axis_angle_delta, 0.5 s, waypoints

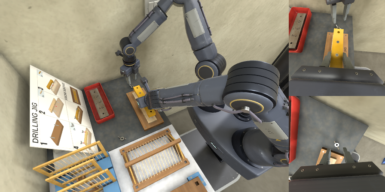R 367 -447 873, 0 0 -100, -88 -47 0, 40. L 367 -276 882, 0 -63 -78, -100 0 0, 36. Base. Camera 562 177 1530, -25 -57 -78, -91 42 -2

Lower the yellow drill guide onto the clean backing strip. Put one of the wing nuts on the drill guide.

right position: 0.0 0.0 0.0
left position: 0.0 -0.1 -2.8; gripper: 2.6
base: 0.0 0.0 0.0
